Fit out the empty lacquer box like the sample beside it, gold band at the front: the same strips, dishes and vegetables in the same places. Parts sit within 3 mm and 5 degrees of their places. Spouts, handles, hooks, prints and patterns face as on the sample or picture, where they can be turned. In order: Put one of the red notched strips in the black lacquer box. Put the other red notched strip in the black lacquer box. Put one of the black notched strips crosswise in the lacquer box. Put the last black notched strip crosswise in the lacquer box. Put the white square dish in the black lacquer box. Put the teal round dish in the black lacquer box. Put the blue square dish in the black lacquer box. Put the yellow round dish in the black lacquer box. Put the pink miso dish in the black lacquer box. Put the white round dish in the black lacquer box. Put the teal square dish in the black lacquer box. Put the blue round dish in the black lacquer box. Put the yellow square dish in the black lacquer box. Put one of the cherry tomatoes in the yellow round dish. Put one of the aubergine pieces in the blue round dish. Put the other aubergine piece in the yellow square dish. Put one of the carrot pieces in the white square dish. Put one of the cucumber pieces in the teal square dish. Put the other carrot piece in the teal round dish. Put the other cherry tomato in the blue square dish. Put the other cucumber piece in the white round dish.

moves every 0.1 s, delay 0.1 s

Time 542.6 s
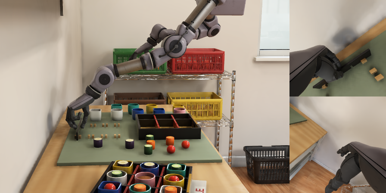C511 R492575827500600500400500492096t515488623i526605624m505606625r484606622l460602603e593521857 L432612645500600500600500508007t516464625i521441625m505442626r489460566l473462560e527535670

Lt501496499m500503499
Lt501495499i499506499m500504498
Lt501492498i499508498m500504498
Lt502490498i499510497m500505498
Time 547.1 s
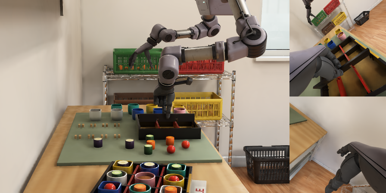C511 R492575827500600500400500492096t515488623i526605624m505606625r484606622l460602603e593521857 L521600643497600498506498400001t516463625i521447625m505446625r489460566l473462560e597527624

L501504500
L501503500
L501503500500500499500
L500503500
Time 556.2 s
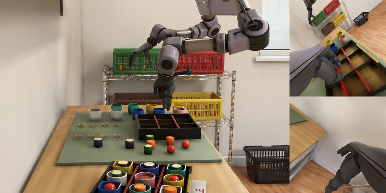C511 R492575827500600500400500492096t515488623i526605624m505606625r484606622l460602603e593520857 L521591643499600497506497400019t515471624i522436625m505436625r489460566l473462560e596520617

L500500500
L499500500t500502500i500498500m500498500
L493500501500497500500t500505500i501494501m500494500
L485500502500493500500t500508500i501491501m500491500
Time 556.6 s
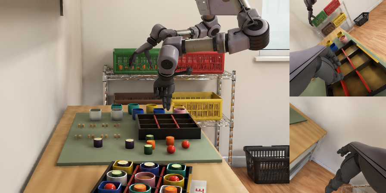C511 R492575827500600500400500492096t515488623i526605624m505606625r484606622l460602603e593521857 L520591643499600497508497400024t515473625i522434625m505434625r489460566l473462560e596520618

L476500504500488500500t500510500i501490500m500490500
L469500504500484500500t500511500i501489500m500490500
L464500506500482501500t500511500i501489500m500489500
L463500506500481501500t500511500i501490500m500489500
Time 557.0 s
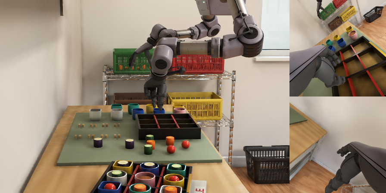C511 R492575827500600500400500492096t515488623i526605624m505606625r484606622l460602603e593521857 L508591644500600498528498404050t515485625i523420626m505421625r489460566l473462560e591529624

L463500506500481501500m500493500
L463500506500481500500
L464500506500481500500
L463500506500481501500i500499500
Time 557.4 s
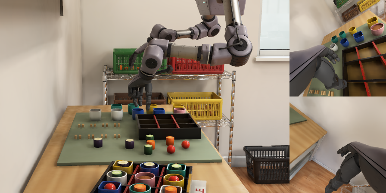C511 R492575827500600500400500492096t515488623i526605624m505606625r484606622l460602603e593521857 L492591647501600498554498416063t515492625i524414625m505414625r489460566l473462560e582538635

L464500505500482501500
L463500506500482501500
L463500506500481501500
L463500506500481501500
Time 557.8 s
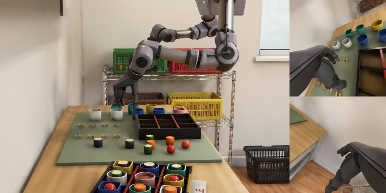C511 R492575827500600500400500492096t515488623i526605624m505606625r484606622l460602603e593521857 L477591649500600499574499433064t515493625i524414625m505414625r489460566l473462560e572544646

L464500506500482500500
L464500506499482500500
L463500506499481501500
L464500506500481501500
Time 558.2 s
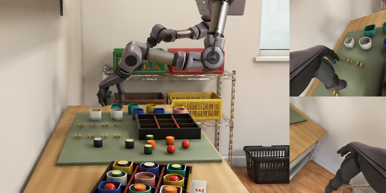C511 R492575827500600500400500492096t515488623i526605624m505606625r484606622l460602603e593521857 L462591651501600499589499455064t515493625i524414625m505414625r489460566l473462560e560547658

L464500505500481501500
L463500506499481500500
L463500506499482500500
L464499506500482501500
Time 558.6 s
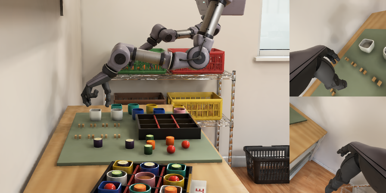C511 R492575827500600500400500492096t515488623i526605624m505606625r484606622l460602603e593521857 L446591654501600500598499480064t515493625i524414625m505414625r489460566l473462560e547546668

L465500505500482501500
L468501505499483501500
L474500504499486500500
L483500502499491500500
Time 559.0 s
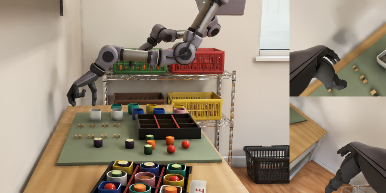C511 R492575827500600500400500492096t515488623i526605624m505606625r484606622l460602603e593521857 L433591656500600500600500504064t515493625i524414625m505414625r489460566l473462560e535541676

L491500500500495500500
hold
L500500500
hold
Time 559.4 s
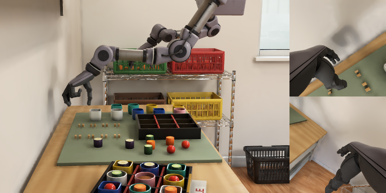C511 R492575827500600500400500492096t515488623i526605624m505606625r484606622l460602603e593521857 L431591656500600500600500508064t515493625i524414625m505414625r489460566l473462560e533540677

hold
B497493500
B492479500
B486464500
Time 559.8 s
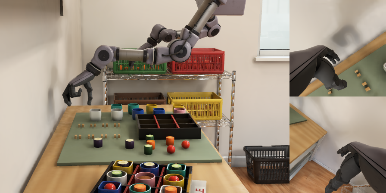C511 R493575830500600500400500492096t515488623i526605624m505606625r484606622l460602603e594521860 L432591658500600500600500508064t515493625i524414625m505414625r489460566l473462560e534540680

B482453500
B479446500
B479444500
B481450499
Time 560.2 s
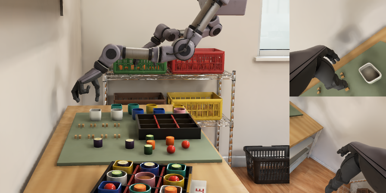C511 R500575853500600500400500492096t515488623i526605624m505606625r484606622l460602603e601521882 L439591681500600501600500508064t515493625i524414625m505414625r489460566l473462560e541540702

B485461499
B490474500
hold
hold
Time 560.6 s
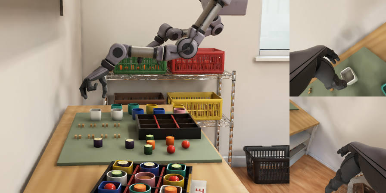C511 R503575866500600500400500493096t515488623i526605624m505606625r484606622l460602603e605520895 L442591695500600501600500508064t515493625i524414625m505414625r489460566l473462560e544540715

hold
hold
hold
hold
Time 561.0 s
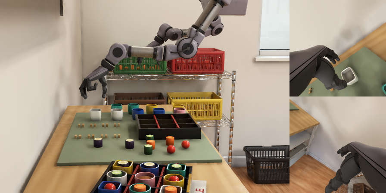C511 R503575864500600500400500493096t515488623i526605624m505606625r484606622l460602603e604521894 L442591693500600500600500508064t515493625i524414625m505414625r489460566l473462560e544540714

hold
L500506500
L501513500
L501521500
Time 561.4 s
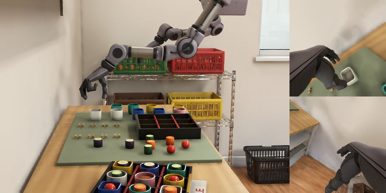C511 R503575864500600500400500493096t515488623i526605624m505606625r484606622l460602603e604521894 L442593693500600500600500508064t515493625i524414625m505414625r489460566l473462560e544540714

L501524501
L501521501
L501515500
hold
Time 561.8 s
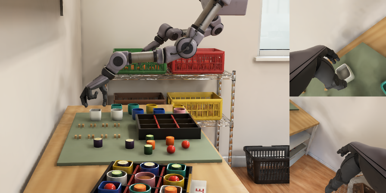C511 R503575864500600500400500493096t515488623i526605624m505606625r484606622l460602603e604521894 L442602693500600500600500508064t515493625i524414625m505414625r489460566l473462560e543539714

L500503500
L500500500
hold
L500501500t500499500i500501500m500502500
L501506500t500495500i500505500m500505500
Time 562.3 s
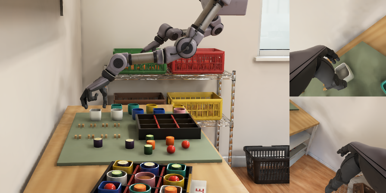C511 R503575864500600500400500493096t515488623i526605624m505606625r484606622l460602603e604521894 L442602693500600500600500508064t515493625i524414625m505414625r489460566l473462560e543539714

L501511500499499500500t500492500i499508500m500508500
L501511500t500490500i499510500m500510500
L500508501t500496500i500505500m500505500
L500504500t500501500i500501500m500501500
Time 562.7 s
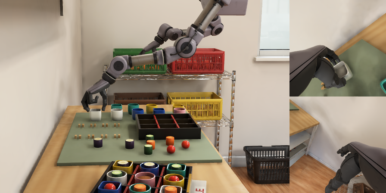C511 R503575864500600500400500493096t515488623i526605624m505606625r484606622l460602603e604521894 L442606693500600500600500509049t515486625i523422626m505422625r489460566l473462560e542539714

Lt501496499i500501499m500501499r500500499
Lt501490499i500503500m500503499r500500497l500500498
Lt501488499i500505500m500505499
Lr500500497l500500497
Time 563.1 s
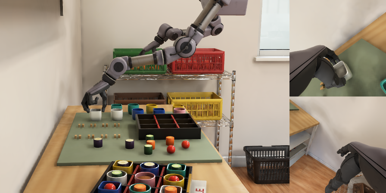C511 R503575864500600500400500493096t515488623i526605624m505606625r484606622l460602603e604521894 L443607693500600500600500509048t515485624i523422625m505422625r489460564l473462558e542539714

L500499500500501500500t500488499i499507499m500507499r500500497
L500490500500503500500l500500498
L500478499500505500500r500500497l500500498
L503464497500509500500t501488498l500500498
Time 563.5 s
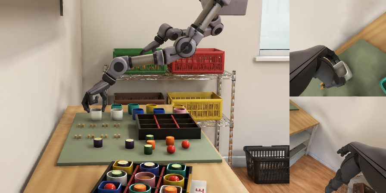C511 R503575864500600500400500493096t515488623i526605624m505606625r484606622l460602603e604521894 L443604693500600499600500506047t514485625i523423625m505423625r489460561l473462556e543540714

L510459493500513500500r500499497l500500498
L523468485501516500500
L536483476501518500500r500499498l500499498
L545495472500519499500
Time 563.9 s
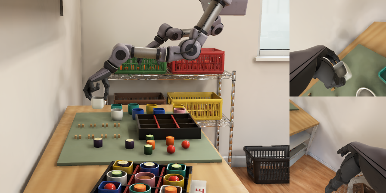C511 R503575864500600500400500493096t515488623i526605624m505606625r484606622l460602603e604520894 L449591689500600500599500487047t514485624i523423625m505423625r488459558l473462553e553543705

L547499472500520500500
L547500471501519500500r500499499l500499499
L548500470501519499500
L549500469501520499500
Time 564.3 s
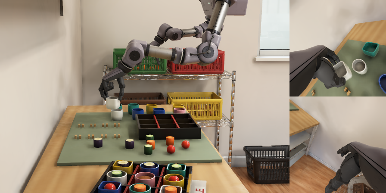C511 R503575864500600500400500493096t515488623i526605624m505606625r484606622l460602603e604520894 L469590678499600499592500461047t514485624i523423625m505423625r488458556l473461552e570544686

L548500470501520500500
L548500470501519500500
L548499469500519500500
L547499469500519499500
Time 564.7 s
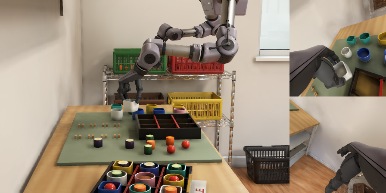C511 R503575864500600500400500493096t515488623i526605624m505606625r484606622l460602603e604520894 L489590666499600499578500437047t514485624i523423625m505423625r488458556l472461551e586534665

L548500469501519499500
L547500470501519499500
L548500470500519500500
L548499470500519500500
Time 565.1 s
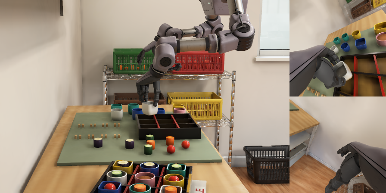C511 R503575864500600500400500493096t515488623i526605624m505606625r484606622l460602603e604520894 L508590654500600500557500418047t514485624i523423625m505423625r488458556l472461551e596517650

L548500469501519499500
L547500469501519499500
L546500471500519500500
L541503474500518500500
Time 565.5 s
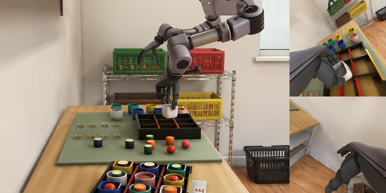C511 R503575864500600500400500493096t515488623i526605624m505606625r484606622l460602603e604520894 L528590642499600500533500406047t514485624i523423625m505423625r488458556l472461551e600502642

L534507478500518499500
L520510488500514499500
L510511495500509499500
L503507498500504499500
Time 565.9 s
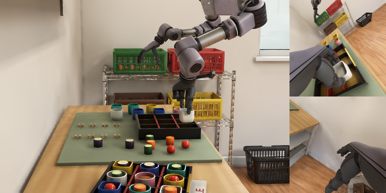C511 R503575864500600500400500493096t515488623i526605624m505606625r484606622l460602603e604521894 L540593635499600500510500401047t514485624i523423625m505423625r488458556l472461551e599505643

hold
hold
L500500500499500500500t502488499r500499500l500499499
hold
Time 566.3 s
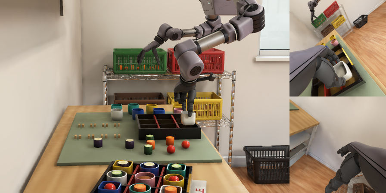C511 R503575864500600500400500493096t515488623i526605624m505606625r484606622l460602603e604521894 L540595634500600500508500400047t514485624i523423625m505423625r488458556l472461551e599506644

hold
L500506500500501500500
L500514500500502500500
L500520501
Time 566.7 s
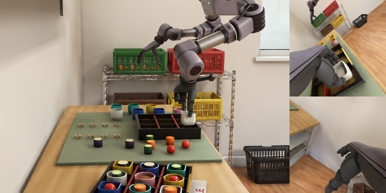C511 R503575864500600500400500493096t515488623i526605624m505606625r484606622l460602603e604521894 L540596634500600500507500400047t515485625i523423625m505423625r488457556l472460551e598510645

L500520500500501499500
L500516500
L499511501
L500505500
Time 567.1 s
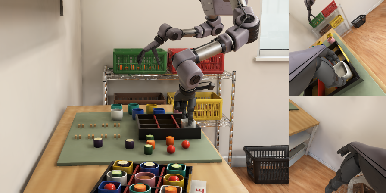C511 R503575864500600500400500493096t515488623i526605624m505606625r484606622l460602603e604521894 L540604635500600500506500400047t515485625i523423625m505423625r488457556l472460551e595517650

hold
hold
Lt500494499i500503499m500503499
L499499499t500499500i500500501m500501500
